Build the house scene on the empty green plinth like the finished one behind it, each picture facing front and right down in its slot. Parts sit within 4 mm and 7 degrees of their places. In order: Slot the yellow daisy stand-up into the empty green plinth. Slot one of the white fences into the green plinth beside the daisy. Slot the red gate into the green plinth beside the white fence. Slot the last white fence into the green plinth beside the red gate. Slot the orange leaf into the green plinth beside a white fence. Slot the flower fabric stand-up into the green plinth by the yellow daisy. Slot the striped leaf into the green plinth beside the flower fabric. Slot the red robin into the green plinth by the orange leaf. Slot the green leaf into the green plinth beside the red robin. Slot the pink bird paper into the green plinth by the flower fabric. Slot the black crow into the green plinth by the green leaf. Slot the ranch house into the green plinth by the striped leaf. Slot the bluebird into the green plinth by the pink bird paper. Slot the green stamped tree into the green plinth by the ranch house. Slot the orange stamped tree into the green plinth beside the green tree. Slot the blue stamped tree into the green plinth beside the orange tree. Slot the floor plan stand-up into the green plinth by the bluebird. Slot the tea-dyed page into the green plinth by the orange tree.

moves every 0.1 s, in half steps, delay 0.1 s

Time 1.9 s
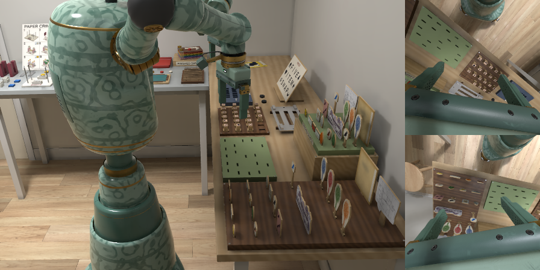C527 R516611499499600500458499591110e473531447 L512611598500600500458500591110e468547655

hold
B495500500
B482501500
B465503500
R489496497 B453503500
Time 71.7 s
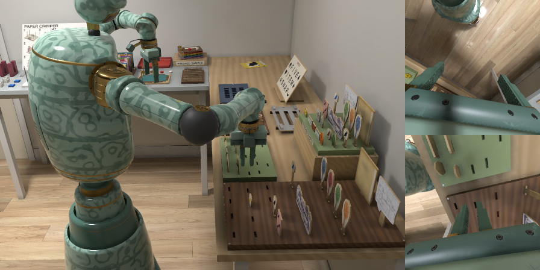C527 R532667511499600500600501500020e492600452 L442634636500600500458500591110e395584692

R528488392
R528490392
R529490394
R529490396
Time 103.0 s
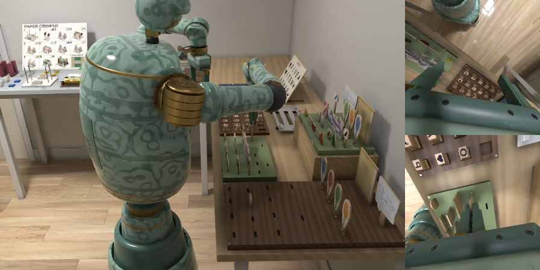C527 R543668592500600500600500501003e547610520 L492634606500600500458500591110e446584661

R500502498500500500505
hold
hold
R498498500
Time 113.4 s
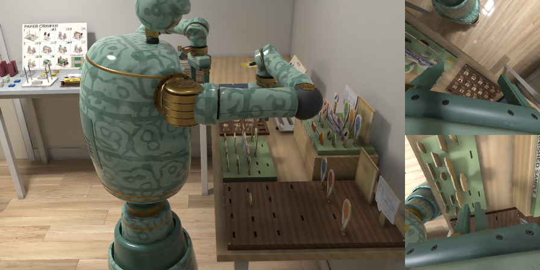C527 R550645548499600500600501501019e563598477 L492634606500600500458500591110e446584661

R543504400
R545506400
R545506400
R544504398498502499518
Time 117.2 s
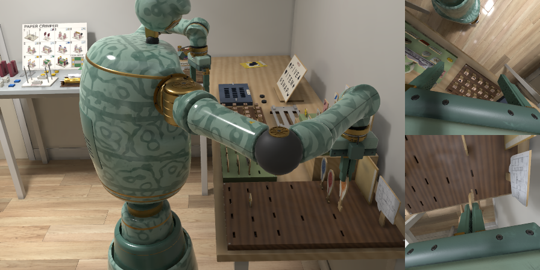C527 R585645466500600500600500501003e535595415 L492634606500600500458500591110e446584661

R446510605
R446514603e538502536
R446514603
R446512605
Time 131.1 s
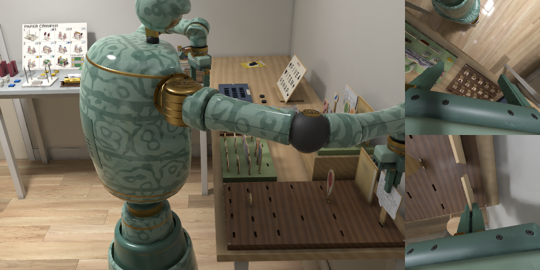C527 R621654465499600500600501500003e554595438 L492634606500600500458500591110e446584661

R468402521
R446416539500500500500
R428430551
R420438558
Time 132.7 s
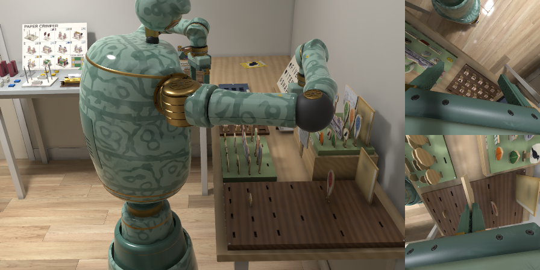C527 R571635522499600499600501500003e559591452 L492634606500600500458500591110e446584661

R467530604
R465530604
R465532604
R465532604
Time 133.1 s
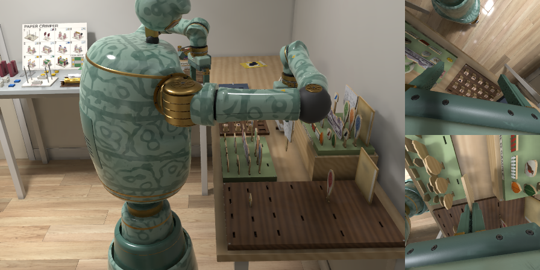C527 R565641541499600499600501500003e562594467 L492634606500600500458500591110e446584661

R465532604
R465530606
R467530604e481524602
R466532602e474526600
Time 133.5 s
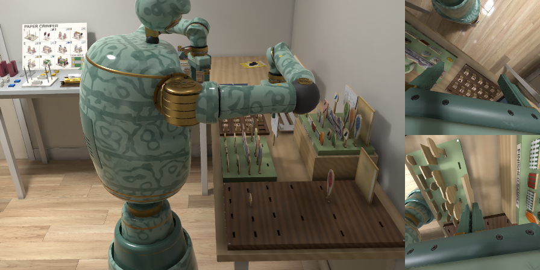C527 R558647562499600499600501500003e562597488 L492634606500600500458500591110e446584661

R471534588
R478530568
R488522540
R496510517
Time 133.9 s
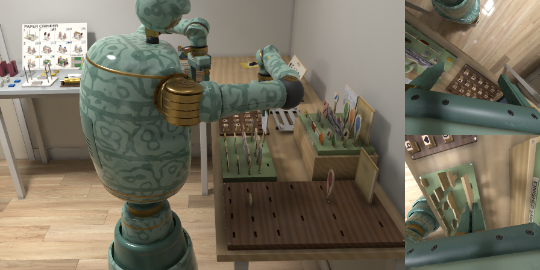C527 R552654580499600499600501500003e556602507 L492634606500600500458500591110e446584661

hold
R500500498
hold
hold
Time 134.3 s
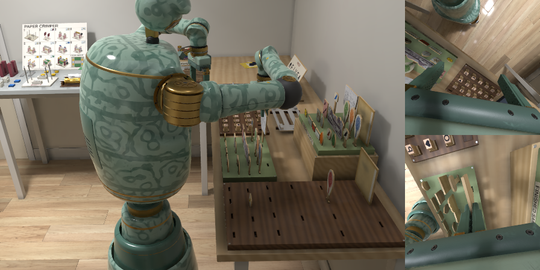C527 R552655580499600500600501500003e555602508 L492634606500600500458500591110e446584661

R500514500
R502528500
R500528500
R500520500
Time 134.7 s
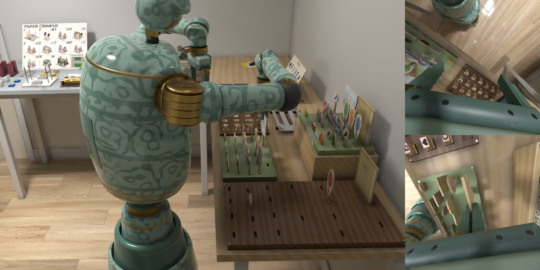C527 R552658580499600499600501500003e555604508 L492634606500600500458500591110e446584661

R498518500500500498500
R498516499
R498510499
hold
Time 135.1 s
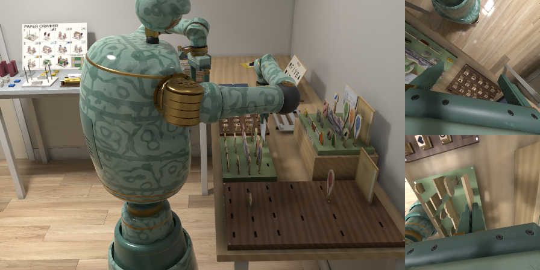C527 R552662580500600499600500500003e555607508 L492634606500600500458500591110e446584661

R500502500
hold
R500502500500500500510
R500502500500500500505
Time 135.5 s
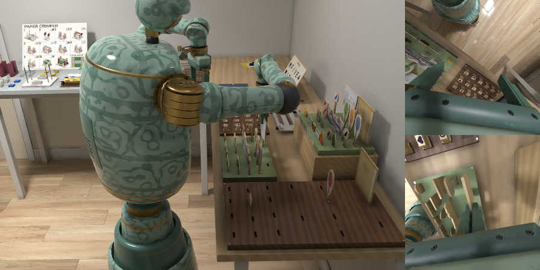C527 R552662580500600499600500500013e555606508 L492634606500600500458500591110e446584661

hold
hold
R500502498
R500490498
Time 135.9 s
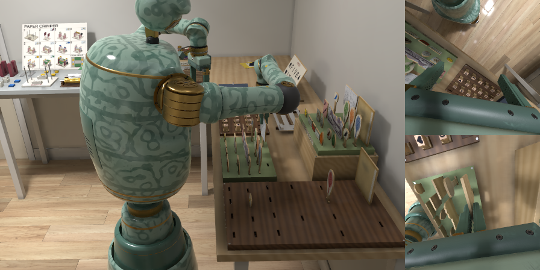C527 R552662580500600499600500500006e555607508 L492634606500600500458500591110e446584661

R500480498
R500474500
R500474500
R498472500
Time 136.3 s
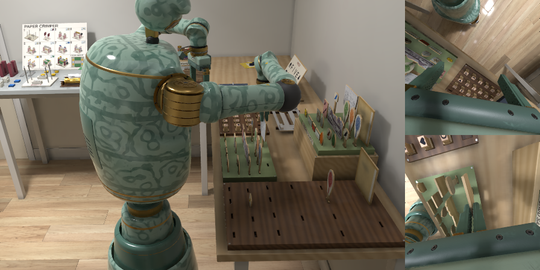C527 R552658580500600499600500500006e555604508 L492634606500600500458500591110e446584661

R498466499
R500450498
R506436492502500500512
R524436471e514466474
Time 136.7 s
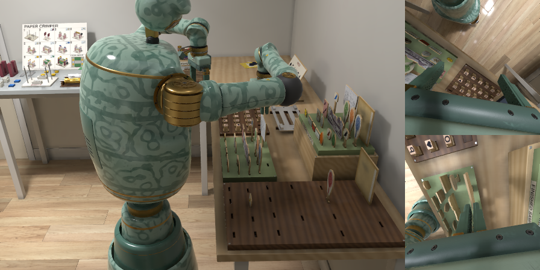C527 R552648580500600499600500500017e556598507 L492634606500600500458500591110e446584661

R546446445e522472449
R562468426e525482430
R568488419e523490422
R571498416498500500500e518496425
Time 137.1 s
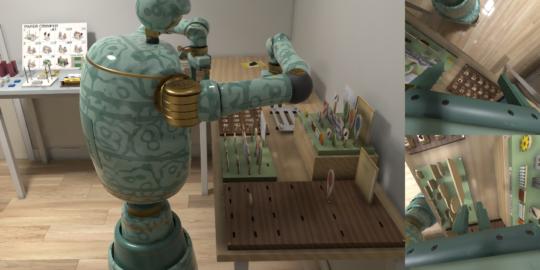C527 R564641566500600500600500500018e561594494 L492634606500600500458500591110e446584661

R571500416498500500522
R571500414
R571500416
R573500415
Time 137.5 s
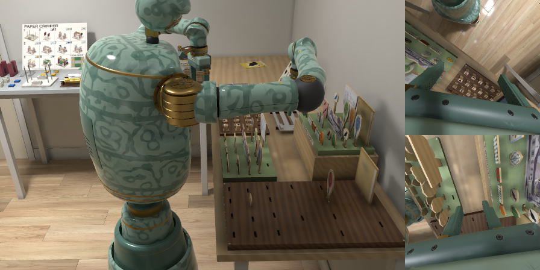C527 R579641549500600500600500501040e563593478 L492634606500600500458500591110e446584661

R573500415
R571498414
R573498413
R571500416
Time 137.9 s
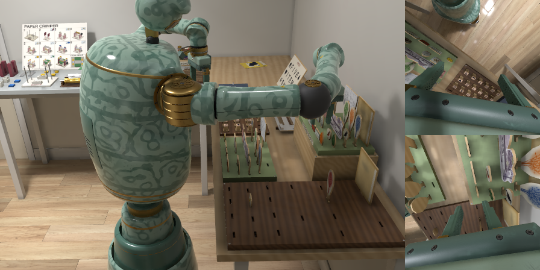C527 R595641531500600500600500500040e562591466 L492634606500600500458500591110e446584661

R571500416
R569502416
R571504416
R571510416
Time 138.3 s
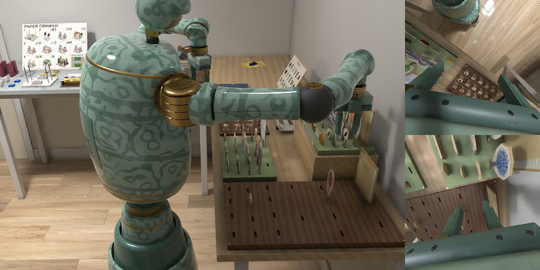C527 R610642513500600500600500500040e561590460 L492634606500600500458500591110e446584661

R567522421
R547552443
R527580468
R512580489
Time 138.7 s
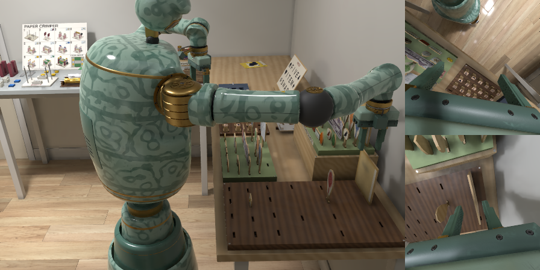C527 R620652501499600500600501500040e561595459 L492634606500600500458500591110e446584661

R501560498
R498532500500500500500
hold
hold
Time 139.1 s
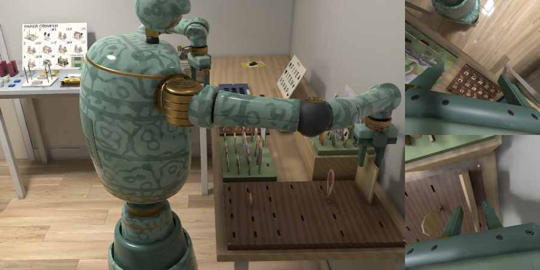C527 R621660501499600500600501500040e561599460 L492634606500600500458500591110e446584661

hold
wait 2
R498498500e500508500
hold
hold
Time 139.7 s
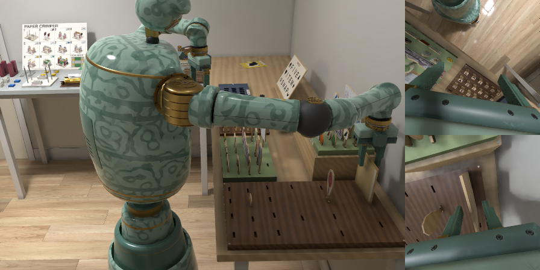C527 R621660501499600500600501501040e561600460 L492634606500600500458500591110e446584661

hold
hold
R498498500500500500460
hold
hold
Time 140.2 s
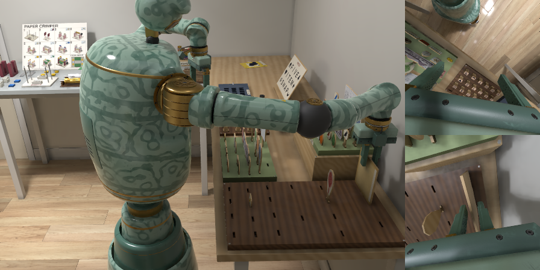C527 R621660501499600500600501501003e561600460 L492634606500600500458500591110e446584661

hold
R498494499
R498470499
R498442500
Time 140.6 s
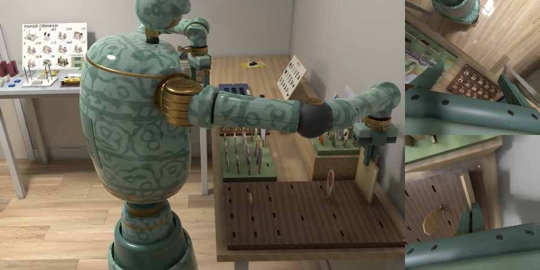C527 R620658501499600500600501501003e561599459 L492634606500600500458500591110e446584661

R492414502
R481398505
R457400511
R436412516
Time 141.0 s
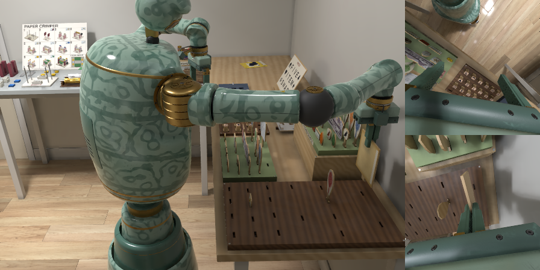C527 R616639502500600500600500501003e560589456 L492634606500600500458500591110e446584661

R422424520
R413430524
R408446528
R401462532
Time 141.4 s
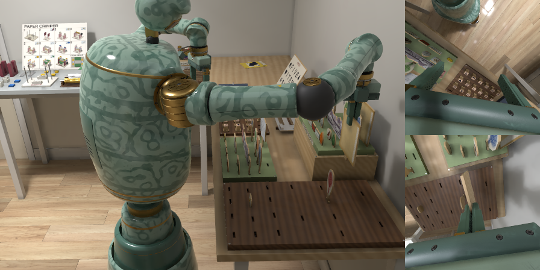C527 R602626506500600500600500501003e558583450 L492634606500600500458500591110e446584661

R400492536
R403520541
R410544552
R420552560
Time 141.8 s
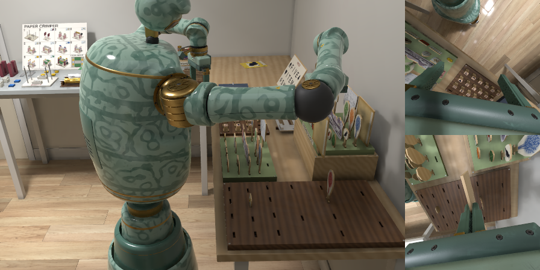C527 R580627515500600499600500500003e557585448 L492634606500600500458500591110e446584661

R427556568
R433554571
R432556573e518546562
R436554572
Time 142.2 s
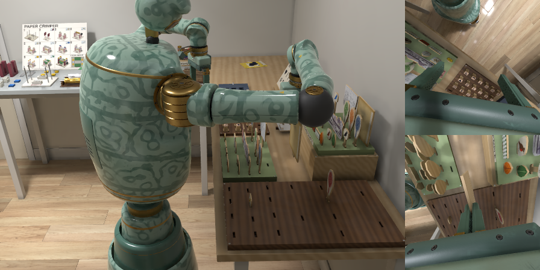C527 R566639529500600499600500501003e561593458 L492634606500600500458500591110e446584661

R438556572
R443554566
R454548553
R468538537
